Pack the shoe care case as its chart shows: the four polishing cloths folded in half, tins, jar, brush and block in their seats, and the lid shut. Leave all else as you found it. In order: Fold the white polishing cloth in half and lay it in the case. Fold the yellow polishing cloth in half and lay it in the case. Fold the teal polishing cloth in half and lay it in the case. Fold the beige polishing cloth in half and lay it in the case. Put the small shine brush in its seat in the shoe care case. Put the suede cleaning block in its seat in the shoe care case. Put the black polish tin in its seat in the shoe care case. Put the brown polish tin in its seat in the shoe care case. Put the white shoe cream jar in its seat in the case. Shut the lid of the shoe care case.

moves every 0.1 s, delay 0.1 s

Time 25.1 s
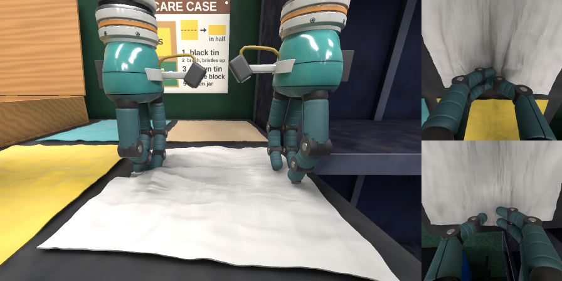C517 R526524302500600500504500600015t500483646i512515647m488516647e595441297 L478526304500600501495501400000t500497640i512500644m488501643e403458301 E500517

R500500500t500492500i500508500m500508500
Rt500499500i500501500m500501500
Rt500492500i500508500m500508500 Lm500517491
Rt500499500i500501500m500501500 Lm500517490
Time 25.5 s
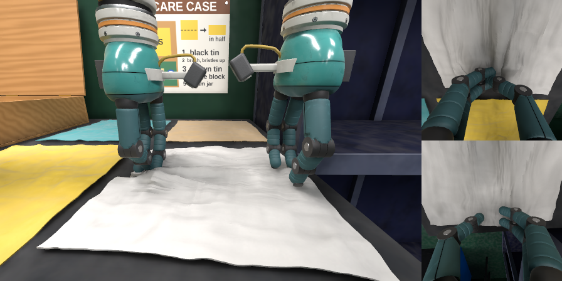C517 R526524302500600501504499600025t500478646i512521647m488521647e596441296 L478526304500600501495501400000t500497640i512500644m488501643e403458301 E500517

Rt500492500i500508500m500508500
Rt500499500i500501500m500501500 Lt500482487
R500501499t500494500i500507500m500507500
R500504499
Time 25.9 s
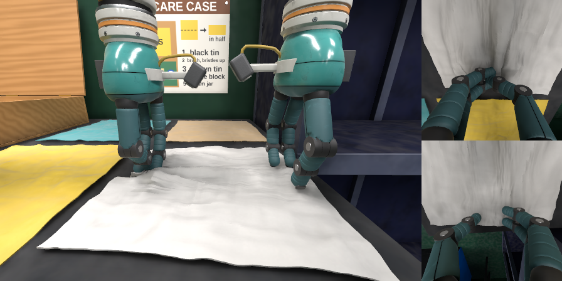C517 R526524302500600501504499600036t500473646i512526647m488526647e596441296 L478526304500600501495501400000t500497640i512500644m488501644e403458301 E500517

R500504500i500504500
hold
hold
hold
R500502500
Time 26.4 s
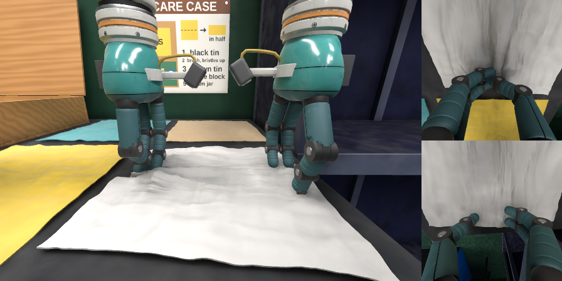C517 R526525302500600501504499600045t500469646i512530647m488531647e596442297 L478526304500600501495501400000t500497640i512500644m488501644e403458301 E500517

R500503500
R500504500
R500504500
R500505500
Rt500500499
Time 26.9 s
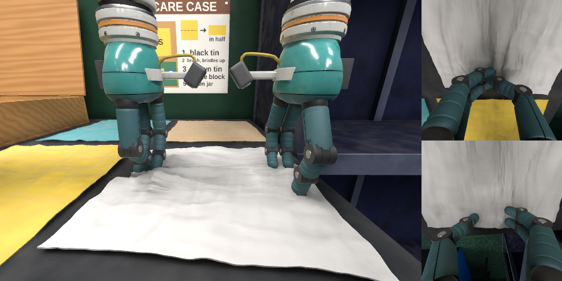C517 R526526302500600501504499600045t500468646i512530647m488531647e596442297 L478526304500600501495501400000t500497640i512500644m488501644e403458301 E500517

hold
hold
R500504499i500501500
hold
hold
Ri500501500
Rt500501501
Rm500500501
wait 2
R500504500500500500500t500502500i500499500m500498500
Rt500505500i500496500m500495500
hold
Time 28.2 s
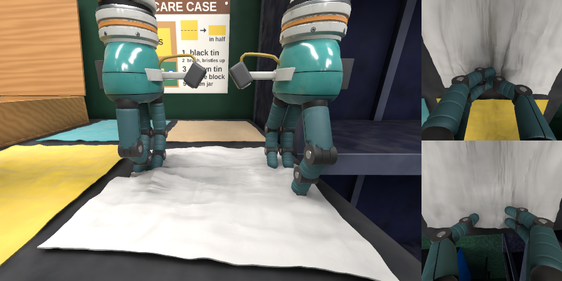C517 R526526302500600501504499600045t500468646i512530646m488531647e595442297 L478526304500600501495501400000t500497640i512500644m488501644e403458301 E500517

Rt500502500i500495500
Rt500500499i500496500m500495500
R500504500i500496501m500499500
Rt500501500i500496500
Rt500500501i500495500
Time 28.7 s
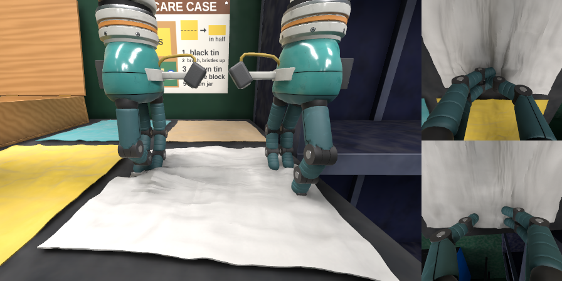C517 R526526302500600502504498600042t500468645i512524647m488530647e595442297 L478526304500600501495501400000t500497640i512500644m488501644e403458301 E500517

Ri500494500
hold
Rt500499500i500495500
Ri500494500
hold
